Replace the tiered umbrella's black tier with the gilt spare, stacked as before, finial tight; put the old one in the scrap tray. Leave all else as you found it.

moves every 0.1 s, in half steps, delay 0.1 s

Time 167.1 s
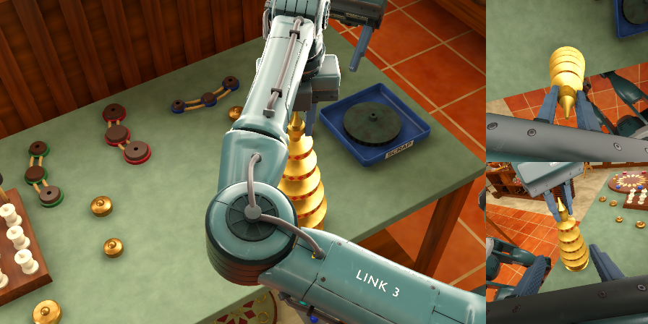C550 R531652427461550423411500545070e623649464 L515659397500600500600500500027e497617324

L500504500500498500514
L500504500500498500508
hold
hold
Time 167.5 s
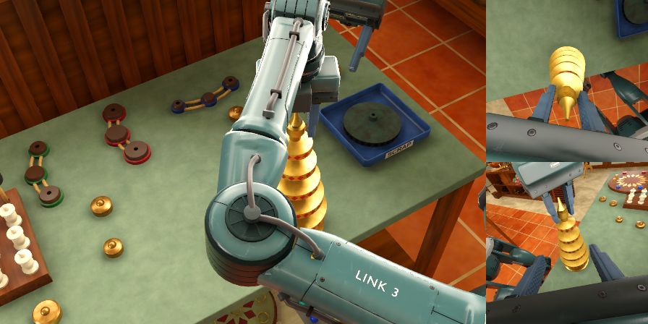C550 R531652427461550422411500545070e623649464 L515659397500600500600500500035e497617324

L501498502500492500500
L501500502500456500500
L500500500500416500500e501492497
L500500500500396500500
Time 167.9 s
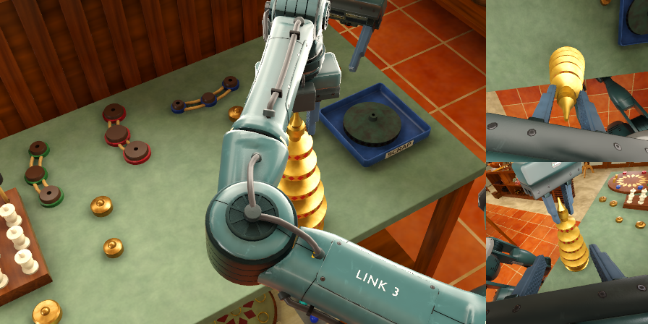C550 R531652427461550422411500545070e623649464 L515659397500600500598500521035e497617324

L500498500500392500500
L500500500500390500500e502488499
L500500500500390500500
L500500500500390500500
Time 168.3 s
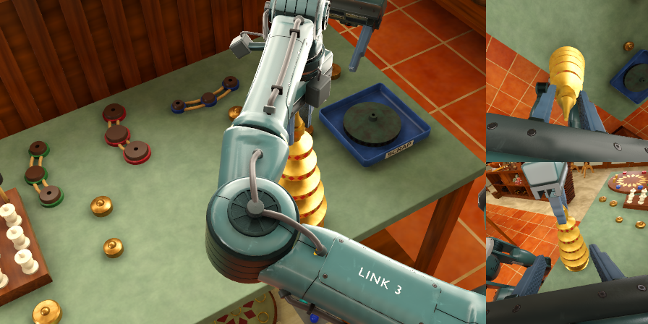C550 R531652427461550422411500545070e623649464 L515659397500600500554500584035e498615324

L500500500500390500500e502490499
L499500498500390500500
L499500498500390500500
L500500500500392500500e503486501
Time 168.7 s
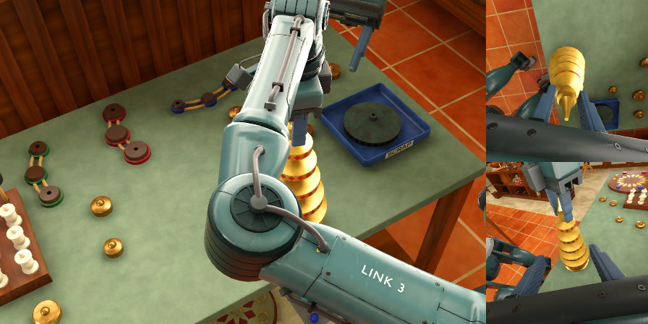C550 R531652427461550422411500545070e623649464 L515659397500600500478500598035e498613324

L500500500500392500500
L500498500500390500500
L500500500499390498500e503486498
L500500500499390498500
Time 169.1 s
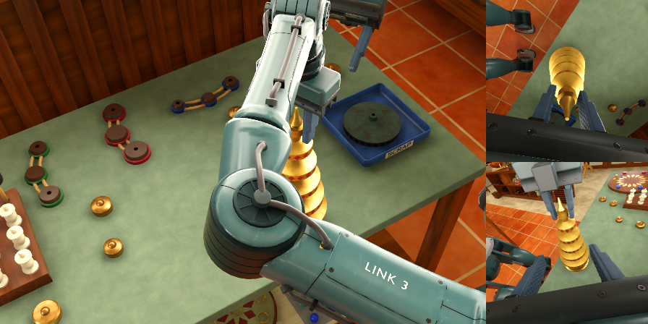C550 R531652427461550422411500545070e623649464 L515659397500600501416500554035e498611323

L500500500498390501500
L500500500498390501500e504486499
L500500500500390500500
L500498500500390500500e505480497
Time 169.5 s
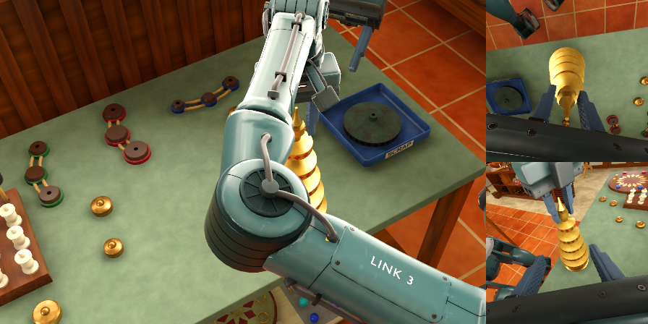C550 R531652427461550422411500545070e623649464 L515659397500600500403500478035e499608323

L500500500500390500500
L500500500500392500500
L500500500500392500500e506482498
L500500500500390500500
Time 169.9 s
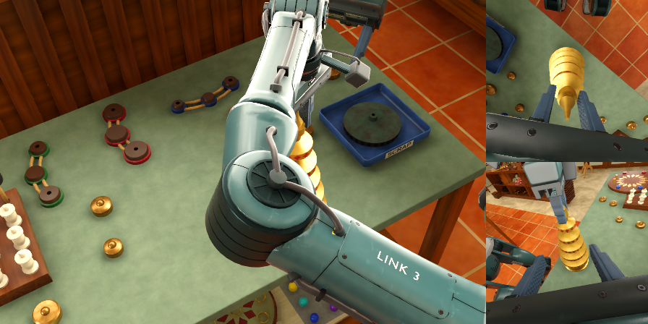C550 R531652427461550422411500545070e623649464 L515659397500600500439500421035e500604323

L500498500500390500500
L500500500500390500500e510478500
L500500500498398501500
L500500500498434501500
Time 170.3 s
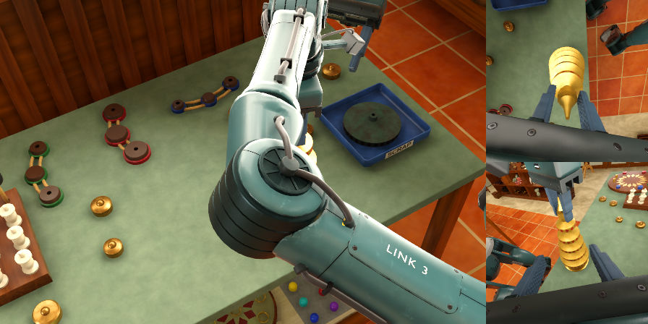C550 R531652427461550423411500545070e623649464 L515659397500600500523500403035e502600322

L500500500500474500500
hold
hold
L502500499500502500497
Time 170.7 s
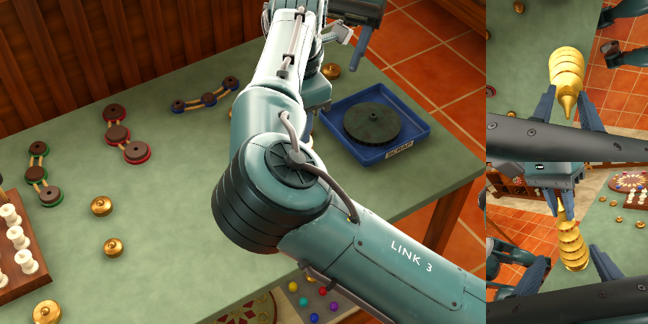C550 R531652427461550423411500545070e623649464 L515659397500600500542500409035e502598323

hold
L502500499500500500468
hold
hold
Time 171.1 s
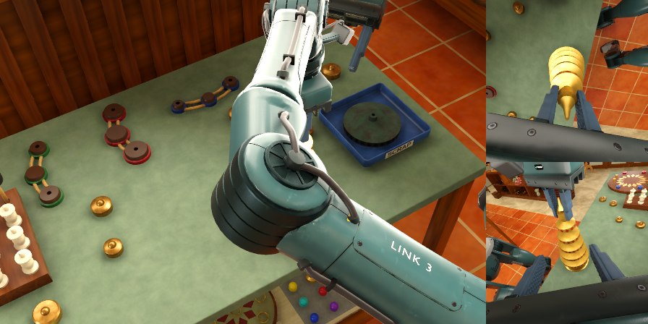C550 R531652427461550422411500545070e623649464 L515659397500600500542500409027e502598322

L502500499500508500500
L502500499500544500500
L502500499500584500500e493514500
L502500499500606500500
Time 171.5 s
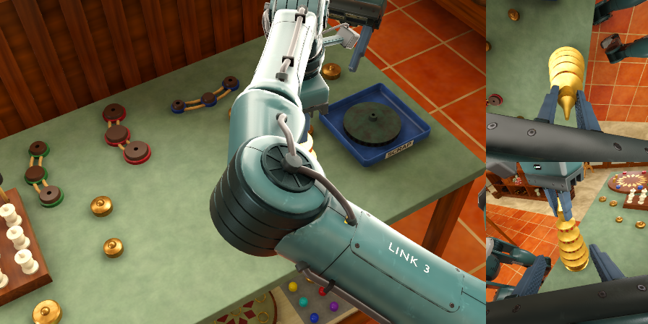C550 R531652427461550422411500545070e623649464 L515659397500600500522500403027e502599322

L502500499500610500500
L502500499500610500500e494518502
L502500499499610498500
L503500501499610498500
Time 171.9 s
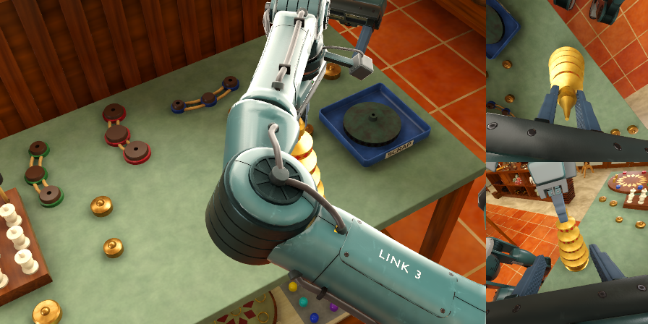C550 R531652427461550422411500545070e623649464 L515659397499600500456500410027e500603323

L503500501499610498500e496516501
L503500501500610500500
L503500501502612499500
L503500501502612499500e496514501
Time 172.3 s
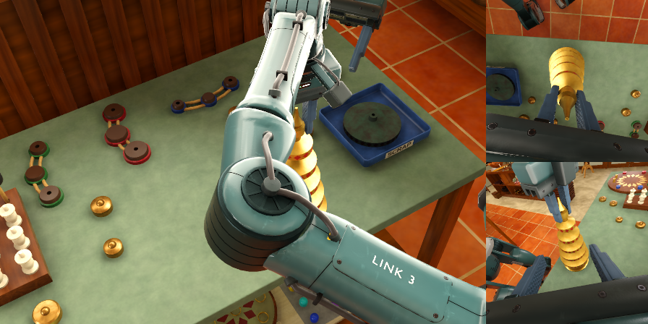C550 R531652427461550422411500545070e623649464 L515659397500600500403500477027e499607323

L503500501500610500500
L503500501499610498500
L503500501499610498500e497514502
L503500501499610498500
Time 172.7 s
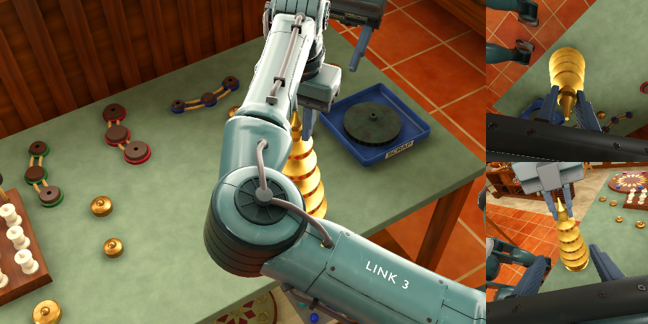C550 R531652427461550423411500545070e623649464 L515659397500600500411500545027e498610323

L503500501501610497500
L503500501501610497500e498510501
L503500501499610498500
L503500501500610500500
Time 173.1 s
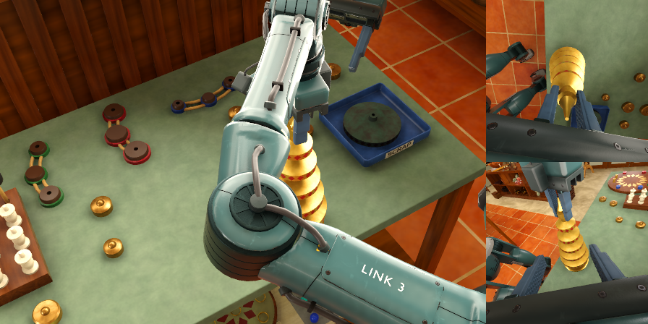C550 R531652427461550422411500545070e623649464 L515659397500600500478500598027e498612323

L503500501500610500500
L503500501499612498500e499508503
L503500501499612498500
L503500501499610498500
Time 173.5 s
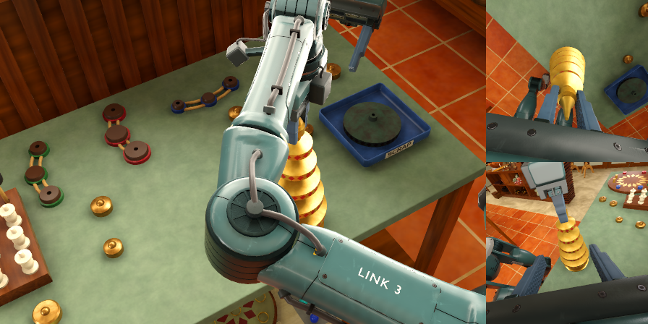C550 R531652427461550423411500545070e623649464 L515659397500600500546500589027e497615324

L503500501500610500500e501506504
L503500501500610500500
L503500501500602500500
L503500501500566500500
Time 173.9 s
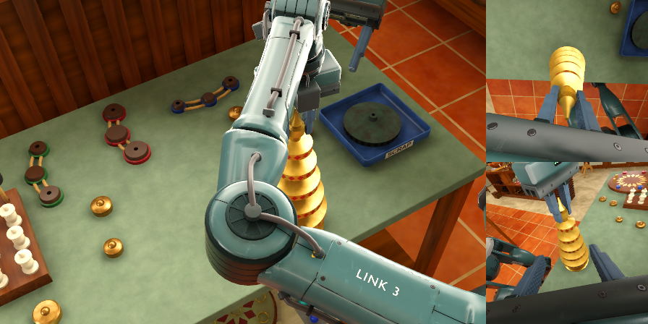C550 R531652427461550423411500545070e623649464 L515659397500600500598500521027e497616324

hold
L503500501500504500500
hold
L503500501500500500515
